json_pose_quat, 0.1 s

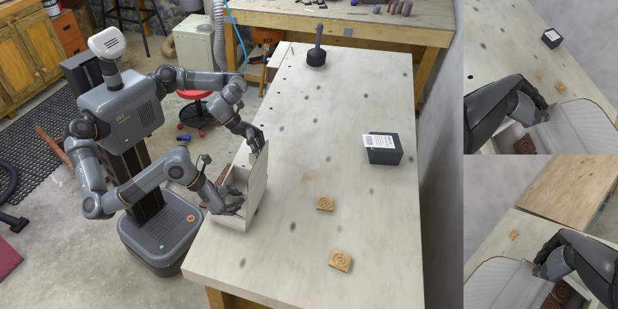R 712 -79 183, 33 78 -53, 63 -60 -49, 6, tips 16 31 125, 24 50 124, 6 56 125, -13 56 122. L 650 125 184, 73 -44 -52, -16 -85 50, 7, tips 17 -31 125, 24 -53 125, 6 -56 124, -13 -55 122. Base. Camera 1124 -549 984, -48 53 -70, 78 62 -6
{"right": {"position": [0.712, -0.079, 0.183], "rotation": [0.380, -0.841, -0.239, -0.303], "gripper": 0.006, "thumb": [0.016, 0.031, 0.125], "index": [0.024, 0.050, 0.124], "middle": [0.006, 0.056, 0.125], "ring": [-0.013, 0.056, 0.122]}, "left": {"position": [0.650, 0.125, 0.184], "rotation": [0.269, 0.872, 0.033, 0.408], "gripper": 0.007, "thumb": [0.017, -0.031, 0.125], "index": [0.024, -0.053, 0.125], "middle": [0.006, -0.056, 0.124], "ring": [-0.013, -0.055, 0.122]}, "base": [0.000, 0.000, 0.000]}

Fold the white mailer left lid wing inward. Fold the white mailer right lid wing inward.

{"right": {"position": [0.706, -0.073, 0.179], "rotation": [0.382, -0.841, -0.225, -0.309], "gripper": 0.000, "thumb": [0.019, 0.047, 0.120], "index": [0.024, 0.047, 0.123], "middle": [0.006, 0.051, 0.123], "ring": [-0.013, 0.052, 0.120]}, "left": {"position": [0.647, 0.117, 0.180], "rotation": [0.285, 0.869, 0.018, 0.405], "gripper": 0.000, "thumb": [0.019, -0.049, 0.120], "index": [0.024, -0.049, 0.124], "middle": [0.006, -0.052, 0.123], "ring": [-0.013, -0.049, 0.120]}}
